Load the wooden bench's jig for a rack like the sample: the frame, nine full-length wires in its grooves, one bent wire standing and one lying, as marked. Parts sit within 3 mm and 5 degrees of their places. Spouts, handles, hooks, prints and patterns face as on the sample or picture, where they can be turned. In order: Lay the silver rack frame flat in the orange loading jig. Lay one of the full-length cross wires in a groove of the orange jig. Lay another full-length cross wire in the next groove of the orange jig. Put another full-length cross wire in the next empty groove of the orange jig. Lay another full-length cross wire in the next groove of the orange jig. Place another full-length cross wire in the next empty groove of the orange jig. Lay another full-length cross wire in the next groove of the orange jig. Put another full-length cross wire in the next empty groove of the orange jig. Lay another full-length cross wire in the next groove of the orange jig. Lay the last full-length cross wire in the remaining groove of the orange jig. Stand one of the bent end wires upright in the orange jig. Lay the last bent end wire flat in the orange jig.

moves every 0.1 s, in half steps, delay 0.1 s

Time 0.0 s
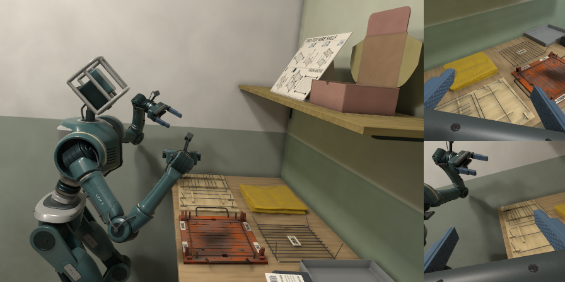C514 R479597589491510599600500509110e439651526 L463582682589534471460531414110e401619746

hold
R500496500 L500496500
R500484500e500484500 L500484500e500484500
R500468500e498468500 L500468500e500470500
R500456500e500456500 L500456500e500456500
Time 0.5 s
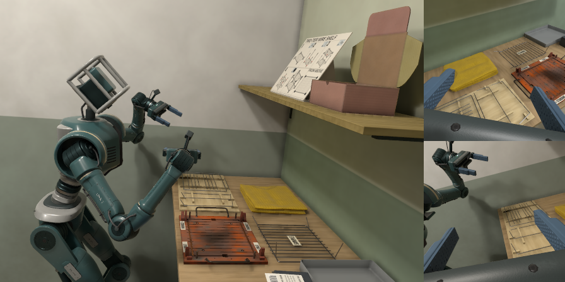C514 R479594589491510599600500509110e440650526 L463579682589534471460531414110e401617746

R500448500e504452499 L500448500e500444502
R500450500e504454499 L500450500e500446502
R500458500e500458500 L500458500e500456500
R500460500e498460500 L500460500e500460500
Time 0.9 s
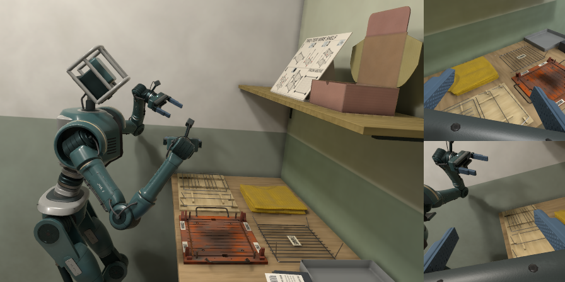C514 R479583589491510599600500509110e440640526 L463568682589535471460531414110e401606747

R500460500e500460500 L500460500e500460500
R500460500e500460500 L500460500e500460500
R500462500e500462500 L500462500e500462500
R500468500e498466502 L500466500e500468498
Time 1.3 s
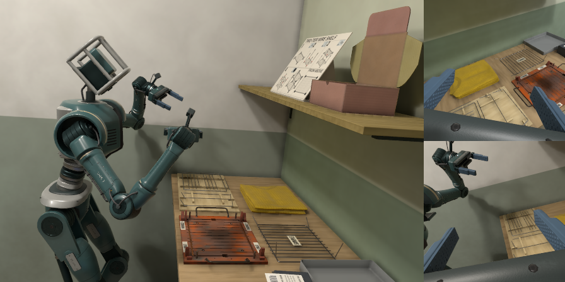C514 R479574589491510599600500509110e440631526 L463559682589535471460531414110e401597747

R500480500e492474501 L500480500e501482496
Le501496496
L500500500
hold
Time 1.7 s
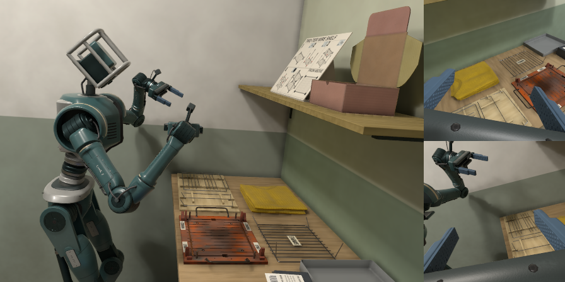C514 R479571589491510599600500509110e439625526 L463556682589534471460531414110e401593746

hold
hold
L507506507495494503460
L516514517491488507460
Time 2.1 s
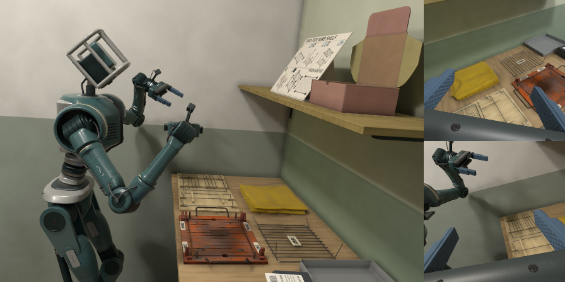C514 R479571589491510599600500509110e439626526 L463556682589535471460531414110e401593746

L524522526488482512460
L529526533486478514460
L533530535481476515460
L535534538481474517460
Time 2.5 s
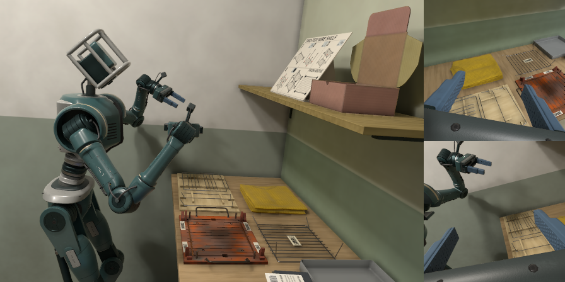C514 R479571589491510599600500509110e439626526 L469561688589540480471518406078e400593746

L533536539481472517460
L531536539481470515460
L531538539483472516460
L529540539483472516466
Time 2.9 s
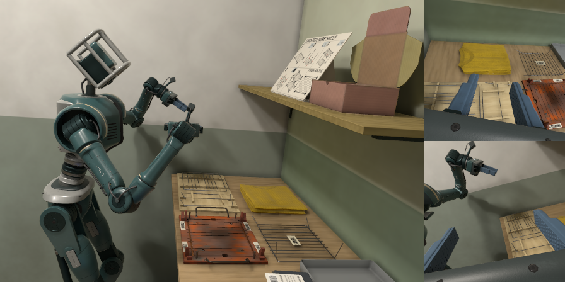C514 R479571589491510599600500509110e439625526 L476569697586550492491501400042e400594746

L527542536485470516500
L525544536485470516500
L521546536486468514500
L519550535488468514500
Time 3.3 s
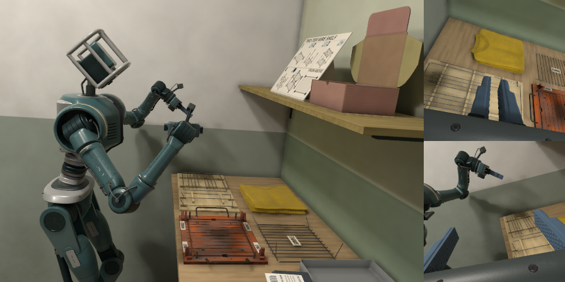C514 R479571589491510599600500509110e439625526 L482578705580560504514489402012e401595746

L517550535490468515500
L513550536490466515500
L511550534490466513500
L509552532492466513500e509506495
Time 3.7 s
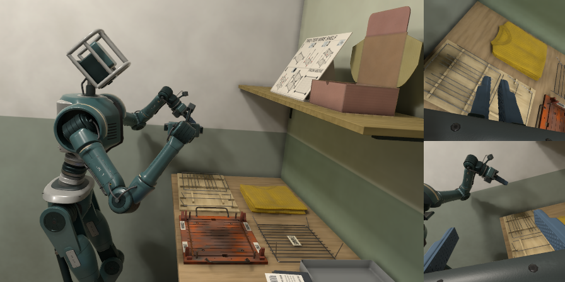C514 R479571589491510599600500509110e439625526 L486589713570569518539483410012e404598744

L505554533494466513500e504496499
L501552533496466512500e504500499
L499552530497464510500e506496499
L499550530497464510500e504490503
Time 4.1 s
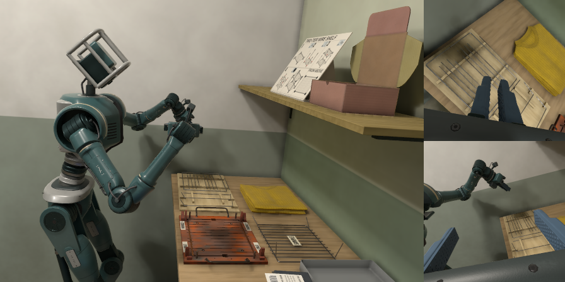C514 R479571589491510599600500509110e439625526 L487602720557576531563484424012e405598744

L496550530499464510500e506484503
L492550529503464509500e508486501
L490550527505464509500e512492498
L488550525505464507500e513496496
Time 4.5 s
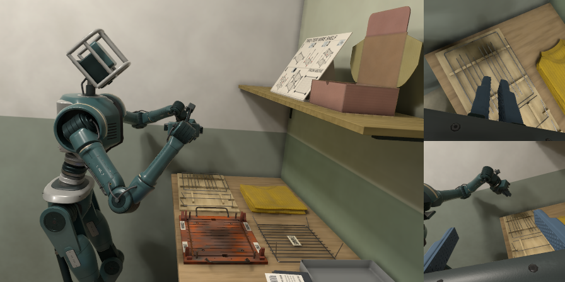C514 R479571589491510599600500509110e439625526 L486613727540580545583489445012e407596744

L484548524507464505500e513494496
L482546524509466505500e515492496
L481542521510466503500e515492496
L481540519512466504500e517494494
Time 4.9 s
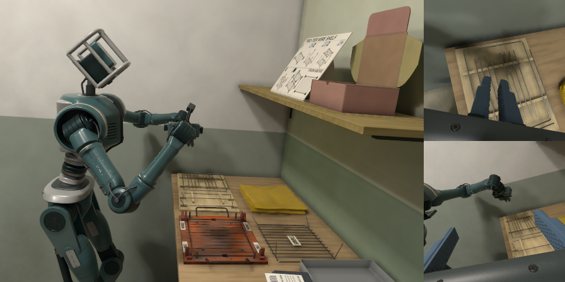C514 R479571589491510599600500509110e439625526 L483624732523578558595496469012e409594743

L479540519514466502500e519494493
L477538519516466502500e519496493
L478536515516468502500e521490493
L480532513514472502500e523480493
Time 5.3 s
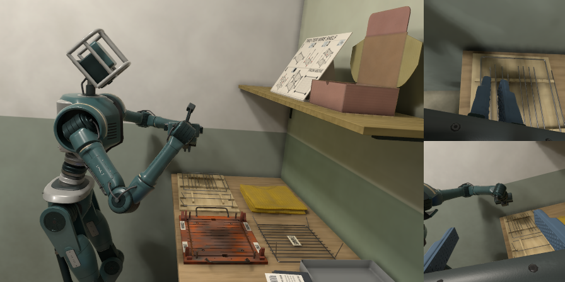C514 R479571589491510599600500509110e439625526 L478633737504572570600500495012e413593742

L482524509512478500500e519480495
L487516508508482499500e517482494
L493508505504490501500e509490497
L498502502e504494499
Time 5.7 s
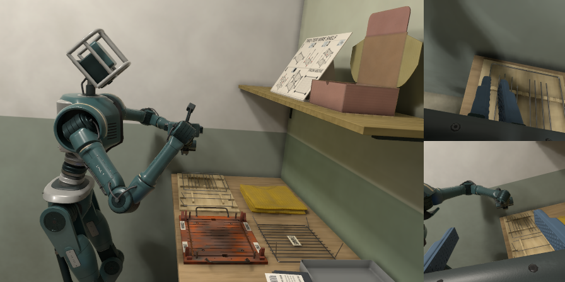C514 R479571589491510599600500509110e439625526 L474637739492566575599500511012e418589740

Le500500500
hold
hold
L500522498e507498497
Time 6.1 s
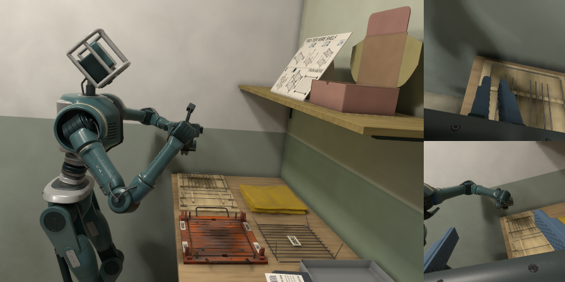C514 R479571589491510599600500509110e439625526 L474638739492566575599500511012e418589740

L503544496e513502492
L505562495e518504489
L505570495e522506485
L503562494e516516486
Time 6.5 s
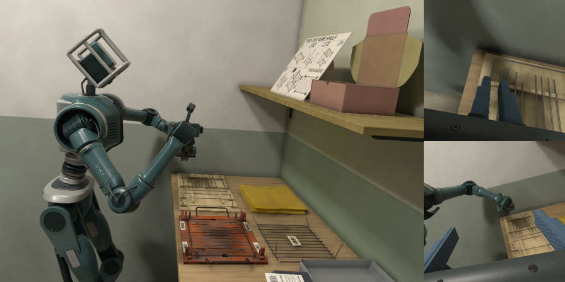C514 R479571589491510599600500509110e439625526 L475648738491566575599500511012e421589739

L503546496e510518489
L500524498
hold
L500500500
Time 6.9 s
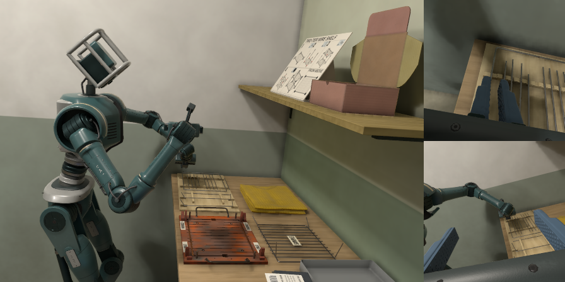C514 R479571589491510599600500509110e439625526 L475656737491566575599500511012e423592736

hold
L500502498
L501514494496500499500
L501532490492500499500
L502548486488500498500
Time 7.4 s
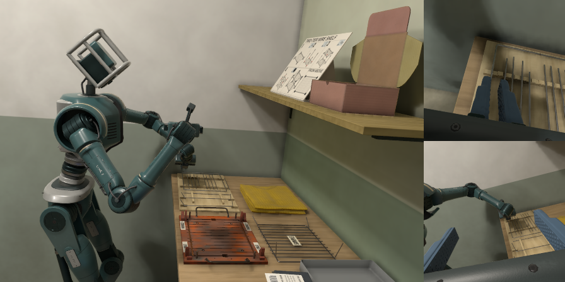C514 R479571589491510599600500509110e439625526 L475659736492567573599500511012e423592736

L501558482486500498500
L500558486488500498500
L501550492492500499500
L501538496
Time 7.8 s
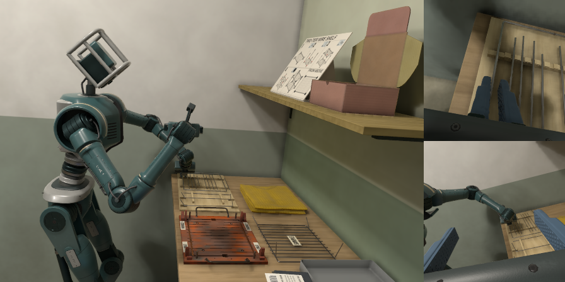C514 R479571589491510599600500509110e439625526 L475671733492574567599500512012e424597735

L500526498
L500514500
L500506500
hold
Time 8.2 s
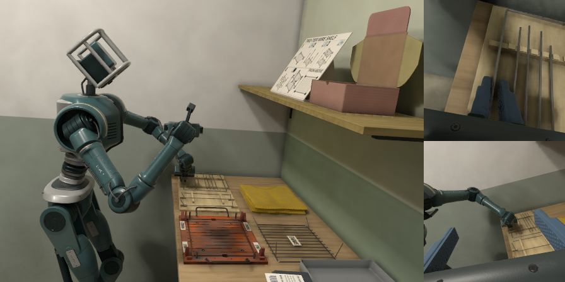C514 R479571589491510599600500509110e439625526 L476676733492574567599500512012e425599733

hold
L500500500500500500488
hold
hold
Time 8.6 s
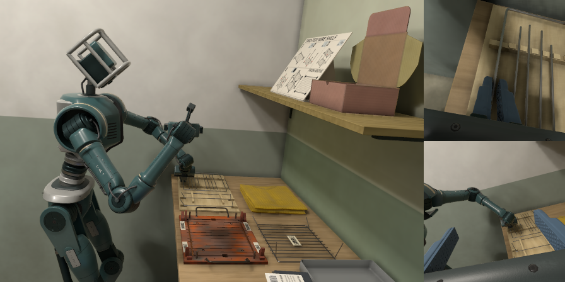C514 R479571589491510599600500509110e439625526 L475676733492574567599500512005e425600733

hold
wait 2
L500478500
L502454500
L508432501
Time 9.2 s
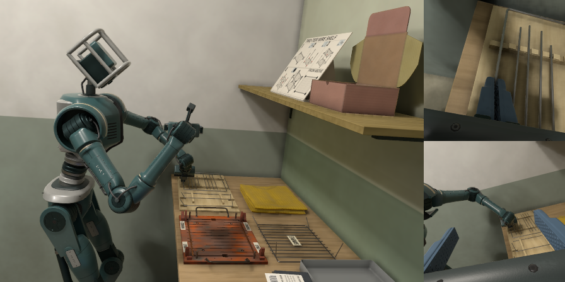C514 R479571589491510599600500509110e439625526 L475674733492574567599500512003e424599733

L512418502
L518412503
L526414504
L534418503e514466498
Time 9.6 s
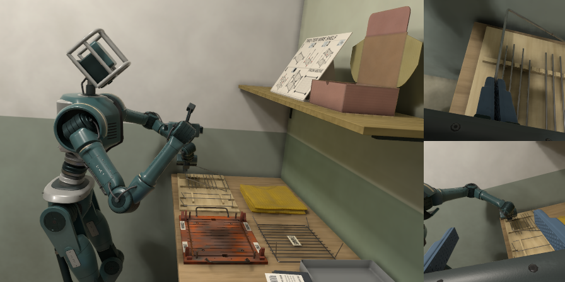C514 R479571589491510599600500509110e439625526 L478657733493574566599500511004e423592737

L542422504e524464491
L550426505
L556428506
L560434507
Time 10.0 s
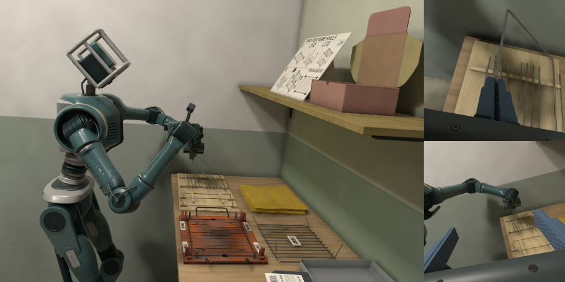C514 R479571589491510599600500509110e439625526 L487640734492574566599500511004e428585735

L566440508
L570446506
L570452506500500498500
L558464507
